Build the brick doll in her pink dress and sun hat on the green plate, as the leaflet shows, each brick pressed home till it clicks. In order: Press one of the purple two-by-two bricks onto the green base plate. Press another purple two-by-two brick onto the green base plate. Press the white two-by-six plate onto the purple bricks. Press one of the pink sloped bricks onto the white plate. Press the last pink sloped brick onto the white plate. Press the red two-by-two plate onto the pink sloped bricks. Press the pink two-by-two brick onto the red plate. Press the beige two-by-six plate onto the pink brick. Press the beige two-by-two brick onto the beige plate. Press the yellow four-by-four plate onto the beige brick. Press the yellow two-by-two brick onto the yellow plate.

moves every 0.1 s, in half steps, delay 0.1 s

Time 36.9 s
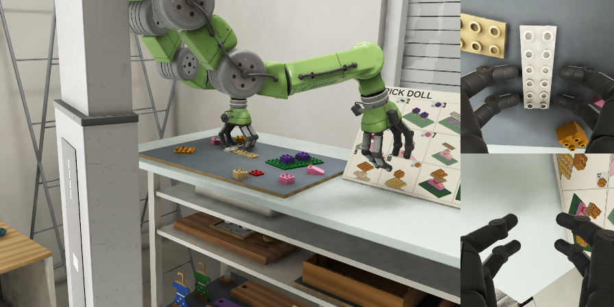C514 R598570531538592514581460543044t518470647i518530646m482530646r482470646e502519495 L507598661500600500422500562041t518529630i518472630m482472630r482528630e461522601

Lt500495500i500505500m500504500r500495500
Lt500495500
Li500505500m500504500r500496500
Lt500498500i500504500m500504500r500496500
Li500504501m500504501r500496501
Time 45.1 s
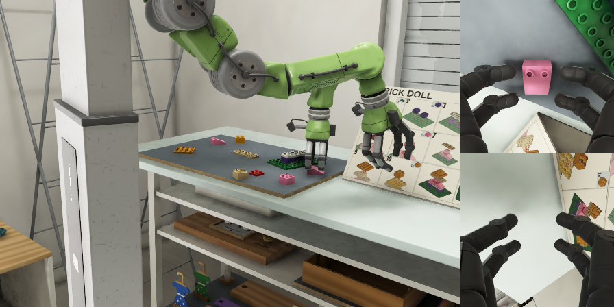C514 R598570530538592514581460543044t518470647i518530646m482530646r482470646e502519495 L563596588500600500525500597044t518530630i518470630m482470630r482529630e489515581

L498512499
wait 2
L499502502
hold
Lt500496500i500503500m500503500r500498500
Lt500494500i500505500m500505500r500496500
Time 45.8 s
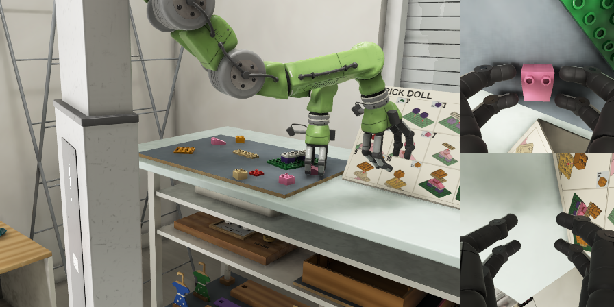C514 R598570530538592514581460543044t518470647i518530646m482530646r482470646e502519495 L563598588500600500525500597044t518530630i518470630m482470630r482529630e489515581

hold
Li500505500m500505500r500496500
Lt500498500i500505500m500505500r500496500
Li500505500m500505500r500496500
Lt500498500i500505500m500505500r500496500
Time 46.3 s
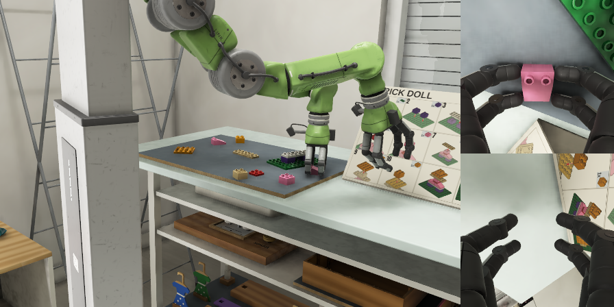C514 R598570530538592514581460543044t518470647i518530646m482530646r482470646e502519495 L563598588500600500525500597030t518524630i518478630m482478630r482523630e489515581

Lt500502500i500501500m500501500r500500501
Lt500499499i500505498m500505498r500495498
Lt500495497i500509495m500509495r500490495
L498500499t500492497i500513494m500513494r500487494
L497488501499502497500i500511495
